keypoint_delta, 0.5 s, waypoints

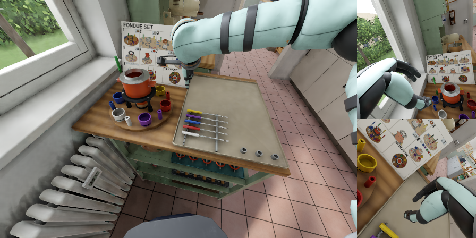R 47 271 422, 7 100 0, 22 -1 98, 13, tips 13 21 105, 12 57 105, 6 36 62. L -254 -62 171, 38 84 40, 42 23 -88, 45, tips 12 -10 104, 20 -67 105, 6 -68 105. Base. Head -6 36. Camera 424, 2 76 65, 100 -3 0

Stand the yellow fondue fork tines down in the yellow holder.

R478625485601467474600468475t500500500i500500500m500500500 L500500500502501496498499504t500500500i500500500 B500500500
